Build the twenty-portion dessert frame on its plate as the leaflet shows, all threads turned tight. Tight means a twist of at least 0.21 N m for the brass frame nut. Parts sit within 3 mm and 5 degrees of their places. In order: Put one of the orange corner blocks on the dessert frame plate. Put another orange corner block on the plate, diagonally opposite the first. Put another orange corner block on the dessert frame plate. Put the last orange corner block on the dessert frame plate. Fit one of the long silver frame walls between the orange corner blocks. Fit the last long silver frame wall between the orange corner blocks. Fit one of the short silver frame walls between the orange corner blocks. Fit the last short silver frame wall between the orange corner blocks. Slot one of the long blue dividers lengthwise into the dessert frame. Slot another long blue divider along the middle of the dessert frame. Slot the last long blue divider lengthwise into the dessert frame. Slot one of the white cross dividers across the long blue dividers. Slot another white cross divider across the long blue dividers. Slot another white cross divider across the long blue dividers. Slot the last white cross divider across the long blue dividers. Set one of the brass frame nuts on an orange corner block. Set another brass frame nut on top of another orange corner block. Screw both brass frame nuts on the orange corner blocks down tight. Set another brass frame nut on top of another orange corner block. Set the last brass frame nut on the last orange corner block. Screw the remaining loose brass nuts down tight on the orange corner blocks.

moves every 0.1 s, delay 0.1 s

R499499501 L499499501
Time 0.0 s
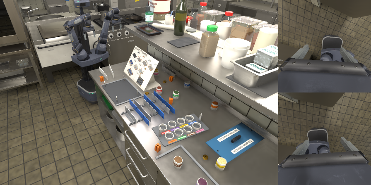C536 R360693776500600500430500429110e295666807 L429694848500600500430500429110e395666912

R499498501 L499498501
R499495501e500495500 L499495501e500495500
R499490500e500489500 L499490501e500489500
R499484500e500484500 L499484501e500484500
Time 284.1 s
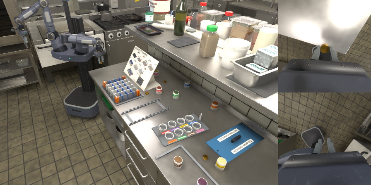C536 R184695743500600500413500549018e239603788 L396735710500600500432500426029e325660681

B546470571
B543472566
B540474561
B534477552
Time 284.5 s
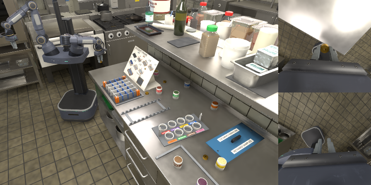C536 R179695704500600500405500531018e224603760 L393735715500600500448500414029e330660672

B528481543
B520486532
B513491521
B506496509
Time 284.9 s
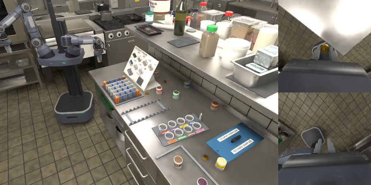C536 R180695685500600500402500521018e219603745 L392735717500600500458500409029e334660669

B504497506
B507494514
B512489525
B518484536
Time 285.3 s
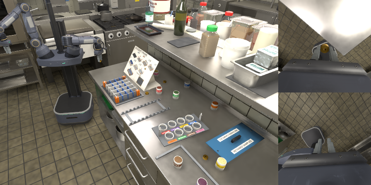C536 R181695678500600499401500516018e217603739 L391735719500600500462500408029e335660668

B524480547
B529476556
B533473563
B536471570
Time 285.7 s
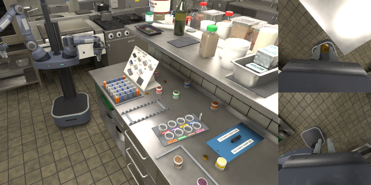C536 R187695650500600499400500500018e212603716 L387735726500600500477500403029e340660666

B538470575
B540469577
B541469577
B541468578
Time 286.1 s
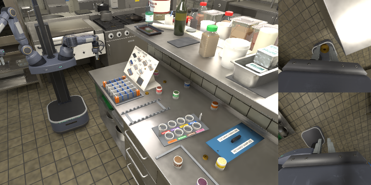C536 R203695614500600500403500477018e212603684 L381735734500600500501500400029e349660665

B538470574
B536471570
B534473566
B530476559
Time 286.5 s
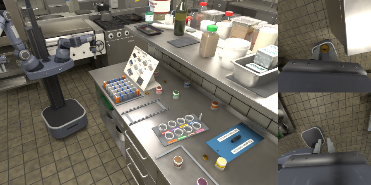C536 R226695584500600500410500456018e219603655 L373735740500600500522500402029e357660665

B526479550
B520483540
B516487531
B510492519
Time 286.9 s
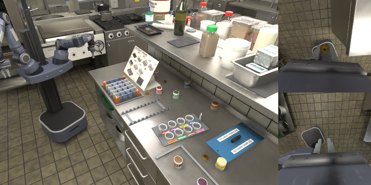C536 R242695569500600500416500445018e227603639 L368735742500600500535500406029e362660667

B504496509
B503496508
B508491516
B516485528
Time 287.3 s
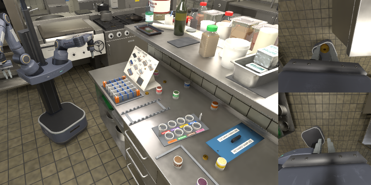C536 R247695566500600499419500442018e229603634 L366735744500600500538500408029e363660667

B523479539
B529473551
B534469560
B539466567
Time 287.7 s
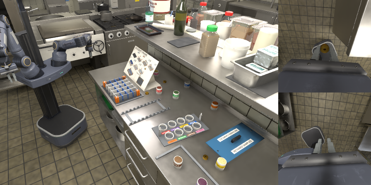C536 R268695549501600500428500430018e240603614 L359735743500600500551500414029e367660667

B541464571
B543463575
B545462577
B543462575
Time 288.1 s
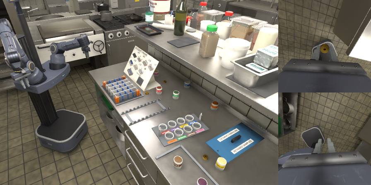C536 R304695531500600500445500416018e262603588 L350735740500600500569500428029e375660668

B541463572
B538466567
B534470559
B529474550
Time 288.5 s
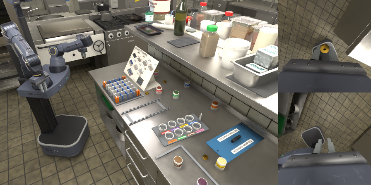C536 R339696522500600500463500407018e286603570 L342735736500600500582500443029e380660670

B522479540
B515486527
B508493514
B504496507
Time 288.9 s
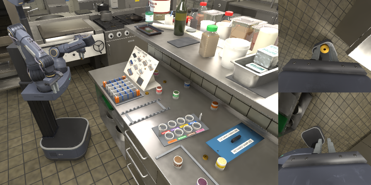C536 R355696520500600500472500404018e298603564 L339735734500600500587500451029e383660672

B506491512
B514481524
B522471537
B528464547
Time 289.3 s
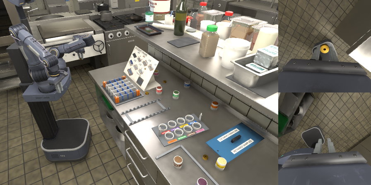C536 R367695518501600500479500402018e308603557 L336735730500600500590500457029e385660671

B533457557
B537453563
B538452565
B539451566
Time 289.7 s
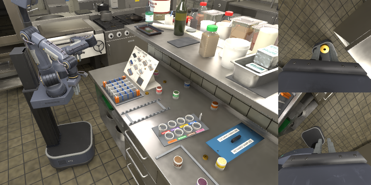C536 R401695515500600500497500400018e335603542 L332735718500600500597500474029e390660669

B538452565
B535455560
B529463549
B523470540
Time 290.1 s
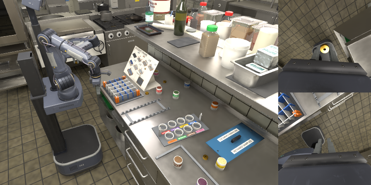C536 R435696518500600500515500401018e365603533 L330735705500600500600500492029e396660667

B516478529
B508488515
hold
hold
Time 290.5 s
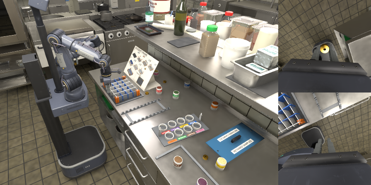C536 R444695520500600500520500402018e374603532 L330735701500600500600500498029e398660668

hold
hold
hold
hold
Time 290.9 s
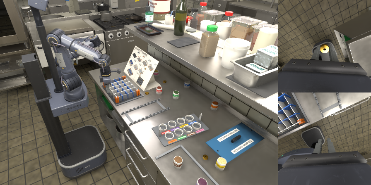C536 R444695520500600500520500402018e374603532 L330735701500600500600500498029e398660667

hold
hold
Le491477497
Le482456493
Le475449492
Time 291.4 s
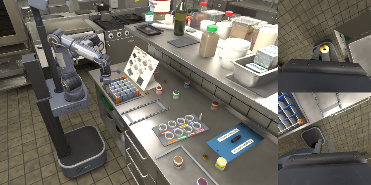C536 R444695520500600500520500402018e374604532 L330735701500600500600500497029e394650666

Le472453493
Le469456493
Le465460493
L499499499e464464494
